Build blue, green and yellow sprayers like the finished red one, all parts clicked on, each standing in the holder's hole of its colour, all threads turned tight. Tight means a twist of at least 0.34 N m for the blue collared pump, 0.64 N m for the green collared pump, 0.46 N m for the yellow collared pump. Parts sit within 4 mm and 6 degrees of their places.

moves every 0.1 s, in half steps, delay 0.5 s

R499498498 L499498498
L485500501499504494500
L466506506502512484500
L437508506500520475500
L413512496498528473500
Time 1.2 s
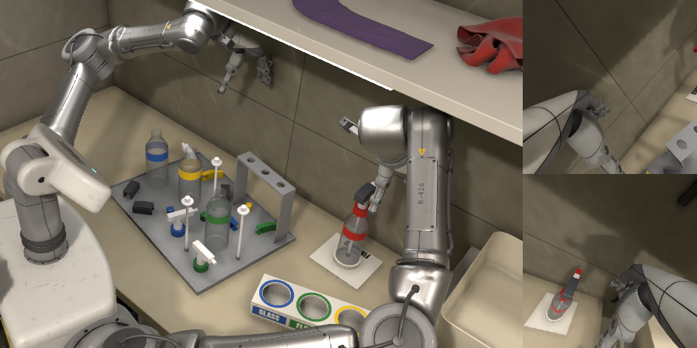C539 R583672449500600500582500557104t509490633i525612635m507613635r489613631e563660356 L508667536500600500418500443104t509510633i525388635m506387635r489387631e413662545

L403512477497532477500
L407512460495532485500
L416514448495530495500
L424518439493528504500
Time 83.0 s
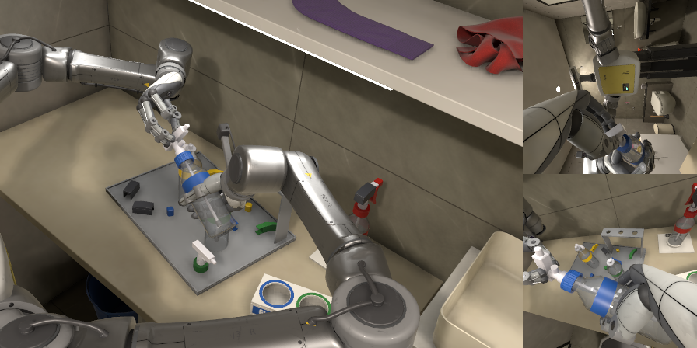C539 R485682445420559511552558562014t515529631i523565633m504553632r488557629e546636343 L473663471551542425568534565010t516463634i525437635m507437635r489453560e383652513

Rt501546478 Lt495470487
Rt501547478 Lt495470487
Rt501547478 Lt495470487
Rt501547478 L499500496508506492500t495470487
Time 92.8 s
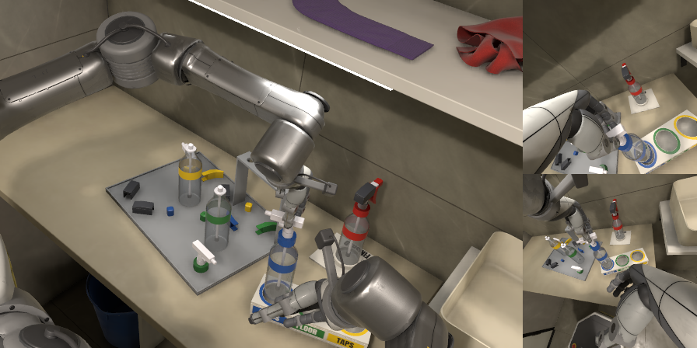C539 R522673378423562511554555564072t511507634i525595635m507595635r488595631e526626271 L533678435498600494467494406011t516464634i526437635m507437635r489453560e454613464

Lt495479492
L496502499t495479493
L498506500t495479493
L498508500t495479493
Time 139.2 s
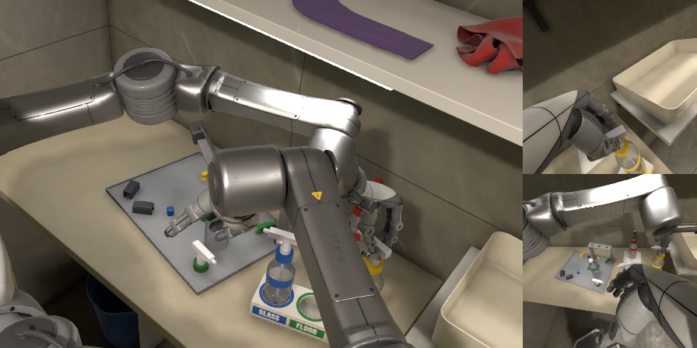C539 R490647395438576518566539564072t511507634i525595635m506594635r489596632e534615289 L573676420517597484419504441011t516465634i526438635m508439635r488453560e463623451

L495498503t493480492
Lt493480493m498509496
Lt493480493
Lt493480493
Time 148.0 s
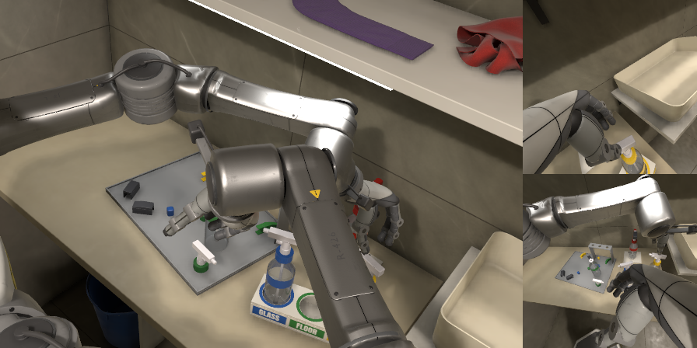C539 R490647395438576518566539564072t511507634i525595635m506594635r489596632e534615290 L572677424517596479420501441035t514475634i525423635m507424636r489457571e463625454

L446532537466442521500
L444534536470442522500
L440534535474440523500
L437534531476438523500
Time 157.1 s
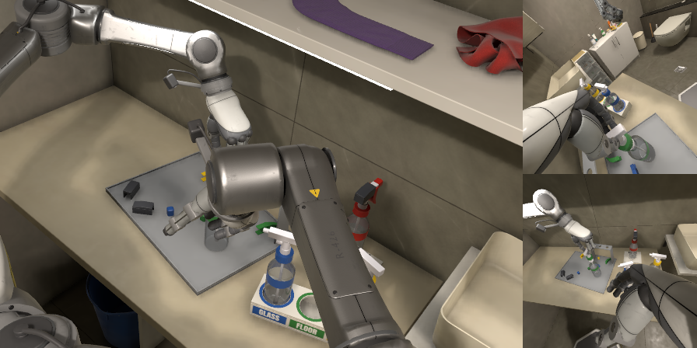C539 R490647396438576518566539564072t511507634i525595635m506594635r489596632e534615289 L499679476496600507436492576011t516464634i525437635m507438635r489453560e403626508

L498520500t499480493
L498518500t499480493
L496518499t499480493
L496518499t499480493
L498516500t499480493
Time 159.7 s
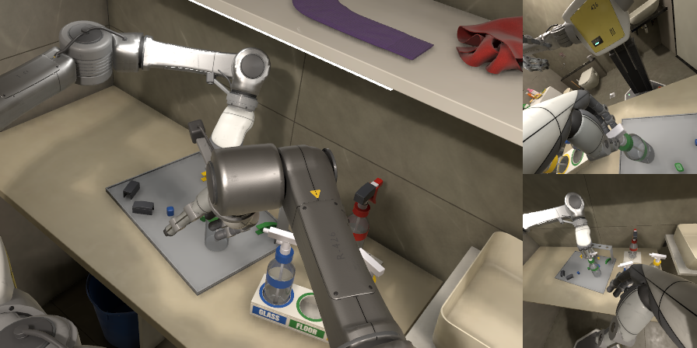C539 R490647395438576518566539564072t511507634i525595635m506594635r489596632e534615290 L498686475504600505535494593011t516465634i526437636m507438635r489453560e424636500

R502504511498500501500t500498500i500502500m500502500r500502500 L496494501t501471488i497515494m499514493
R510512527493498503500 L496472501t501468486i496516493m499515492
R520524548491498504500 L498448501t501467486i496517493m499516491
R527536568488498506500 L498432501t501468486
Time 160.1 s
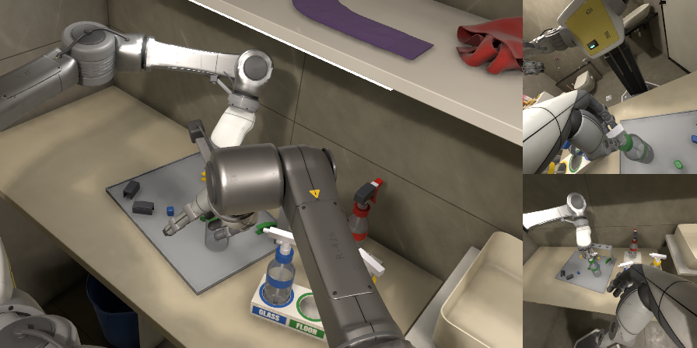C539 R490647396438576518566539564072t511507634i525595635m506594635r489596632e534615290 L498686475503600506539493592011t516465634i526437636m507438635r489453560e426636499

R531544579488496506500e536524594 L496444493494498499500t501468486
R532546583488496506500 L495474478482492496500t501468486
R532548583490498506500 L490512463467484492500t501468486
R530552585491498504500 L485536449451476491500t501468486
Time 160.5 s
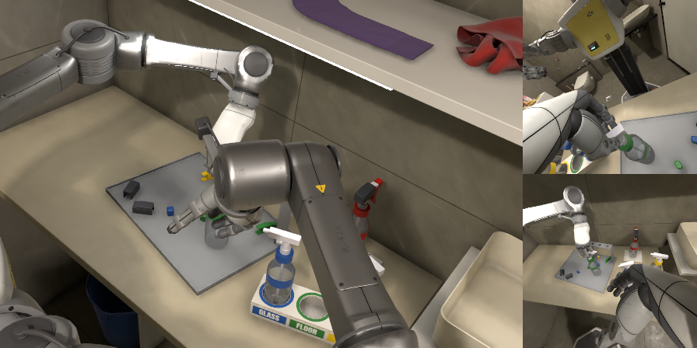C539 R492648399436576515565542563075t511506634i525597636m506596635r489597632e536616293 L498683475503600506539493592010t516464634i525437635m506438635r489453560e426635499

R526554584491498504500 L480542446443468491500t501468486
R520558583489498504500 L477536449438464492500t501468487
R513560577491498504500 L473524459437460496500t501468487e419600529
R503562568491498504500 L472514469438458500500t501468486
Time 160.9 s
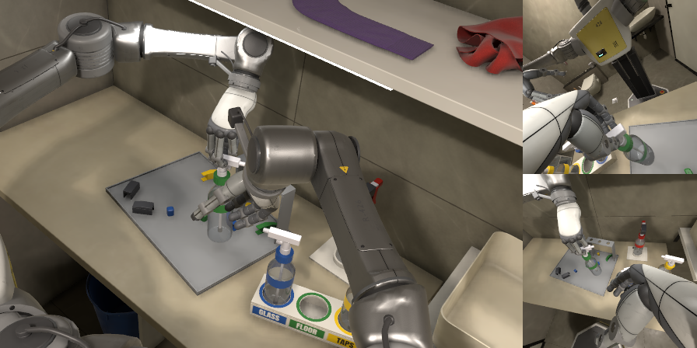C539 R499658415432573507561551561075t511505634i525597636m506596635r489598632e543621312 L498675472505600498535500594010t516464634i525437635m507438635r489453560e425631499

R493556550493500504500 L470504481439456504500t501468486
R485542527495500503500 L467500492441456507500t501468486
R486524509e497508522 L462498504442456509500t501468487
R490508500 L460496513442454513500t500468487
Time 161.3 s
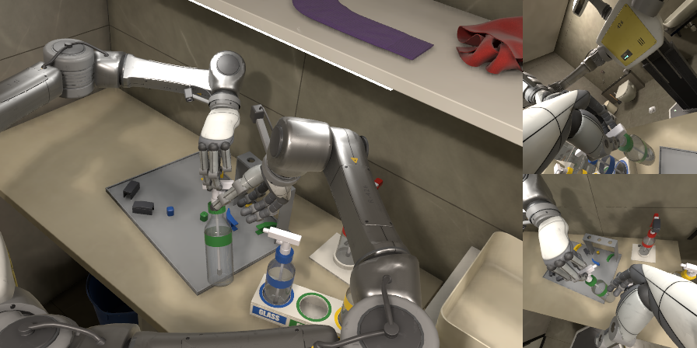C539 R505670433429570499557558558075t511505634i525597636m506596635r489598632e546629331 L495682460516591461514537592010t516464634i525437635m507438635r489453560e412649506

L457496525443456516500t500468487
L453498532442456519500t500468487
L450502538444458522500t500468487
L445506543445460524500t500468486
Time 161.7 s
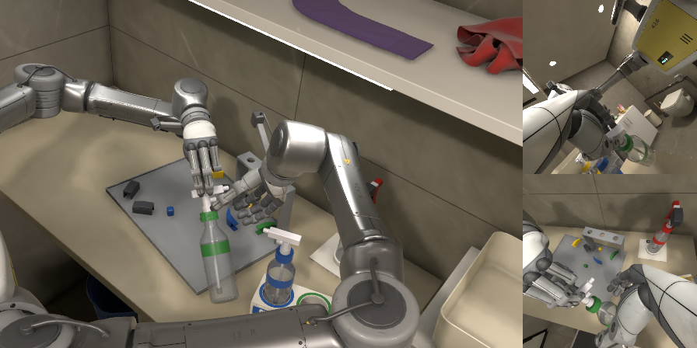C539 R503681442427568494554563555075t511505634i525597636m506596635r489598632e546636344 L489682456529569434486571569010t516464634i525437636m507438635r489453560e392667510

L448508537451464524500t500468486
L459508527463474520500t500468486
L474504515477484511500t500468487
Lt500469487
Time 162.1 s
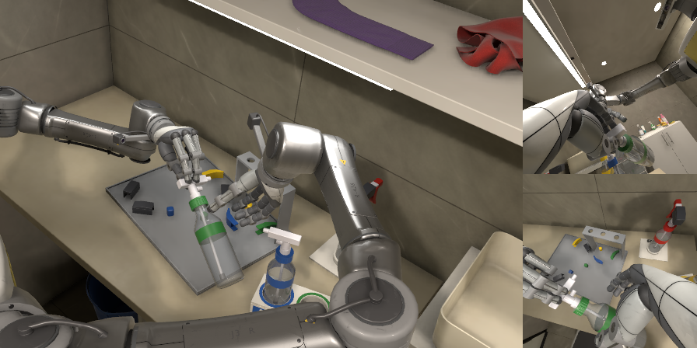C539 R502681442427568495555563555075t511505634i525597635m506596635r489598632e546635345 L481680462545545423459587527010t516464634i525437636m507438635r489453560e368681507

L499500498498498501500t500469487
Lt500468487
Lt500468486
Lt500468486
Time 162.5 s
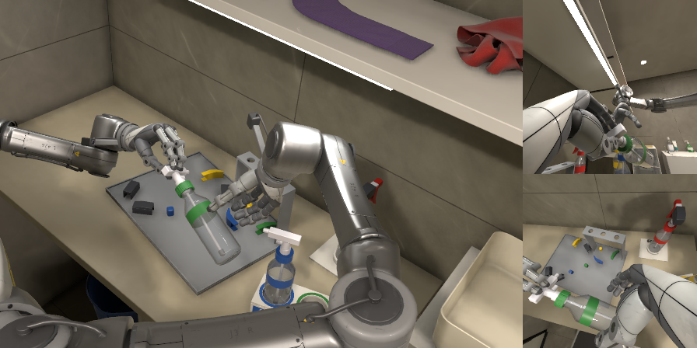C539 R502681442427568495555563555075t511505634i525597636m506596635r489598632e546635345 L472681469557529423444582490010t516464634i525437636m507438635r489453560e346688500

Lt500469487
Lt500469487
L500498498t499469487
R503500495 L503498497t499468486
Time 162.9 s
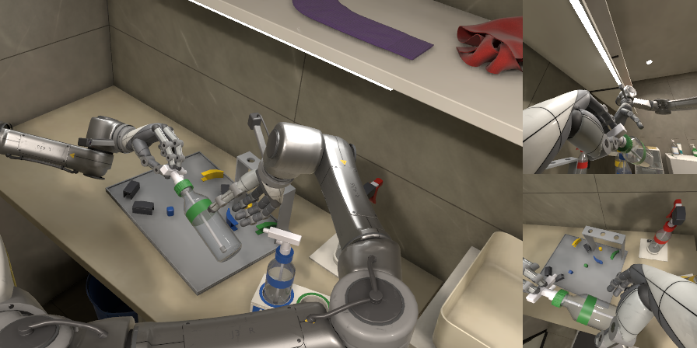C539 R503681442427568495555563555075t511505634i525597636m506596635r489598632e546635345 L471682470558528423443581487010t516464634i525437636m507438635r489453560e344689499

Lt499468486m499516492
R501498494 L501496496t499469487
Lt499469487
Lt499469486
Lt499469486
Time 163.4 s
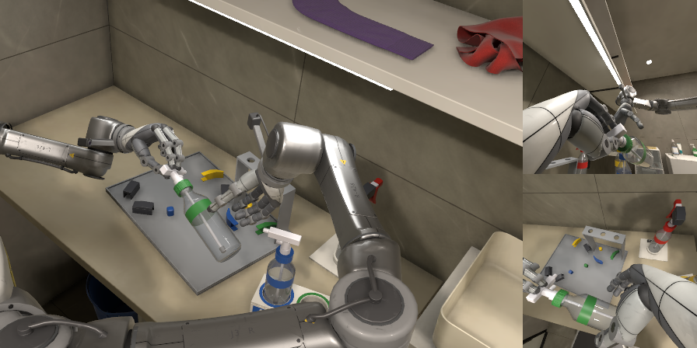C539 R503681442427568495555563555075t511505634i525597635m506596635r489598632e546635345 L471681470558528423443581487010t516464634i525437636m507438635r489453560e344689499

R497502497 Lt499469486
R484518496501500502500 Lt499469487
R472534498503500505500i500498500m500498500r500498500 Lt499469487
R462544497505500505500t501504500i500495500m500494500r500495500 Lt499469487m498517491
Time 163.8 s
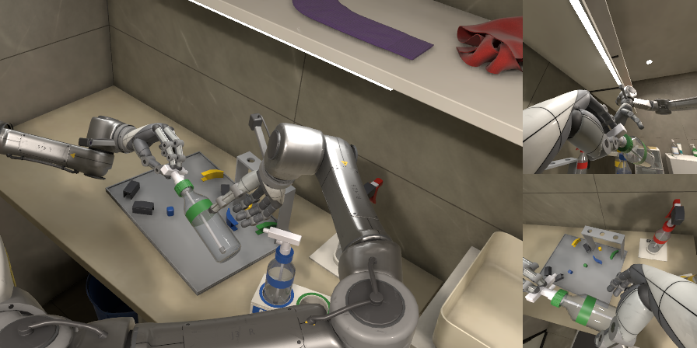C539 R503681442427568495555563555075t511505634i525597636m506596635r489598632e546635344 L472681470558528423443581487010t516464634i525437636m507438636r489453560e344689499

R458546496507500504500t501507500i500492500m500491500r500492500 Lt499469487
R456542496t502510500i500490500m500489500r500490500 Lt499469487
R458536496t502510500i500489500m500489500r500489500 Lt499469487
R464528496t502510500i500490500m500495500r500490500 Lt498469487
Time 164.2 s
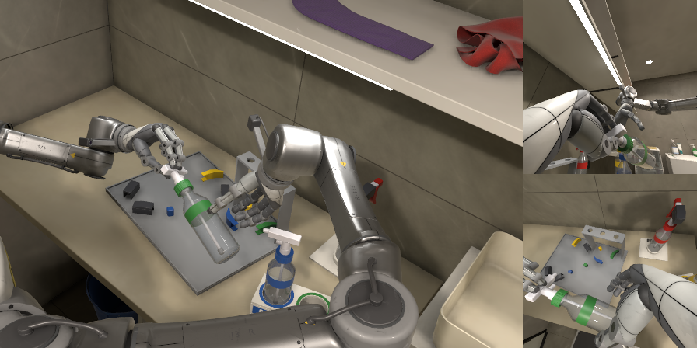C539 R502683442426568495554563556075t511505634i525597636m506596635r489598632e546636344 L472681470558528423443581487010t516463634i525437636m507438636r489453560e344689499

R474520496t501508500i500495500m500495500r500495500 Lt498469487
R484510496t500503500i500497500r500496500 Lt498469487m502517491
Rt500499500m501500500 Lt498469487
Rt500509498i499493499m500497499 Lt498469487
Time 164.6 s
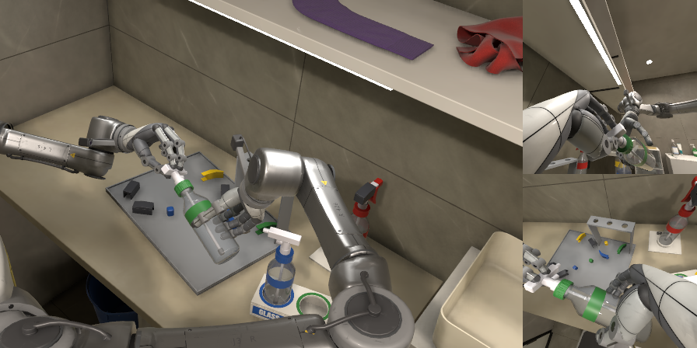C539 R493692442425566498553562558061t512512634i525589636m506588635r489590632e546642345 L472681470558528423443581487010t516464634i525437636m504439635r489453560e344689499

Rt500501500i500499500m500499500 Lt498469487m497516492
Rt500508499i500496499m500497500r500497500 Lt498469486
Rt502521494i499488497m500493498r500494500 Lt498469486m496516491
Rt505543482i498475492m500486496r500494500 Lt498469487m496517491
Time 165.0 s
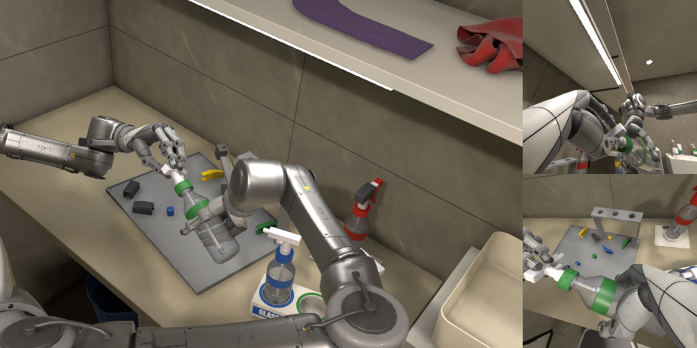C539 R488697442425566498553562558042t514521634i525580636m506580635r489581632e546645347 L472681470558528423443581487010t516464634i525437636m505438636r489453560e344689499

Rt507550473i497469488m499484494 Lt498469487
Rt505544476i497468487 Lt498469487
Rt505543477i497467487m500493498r500489497 L499498498509506488500t498469487m499517490
Rt505543477 L499498496523512470500t498469487
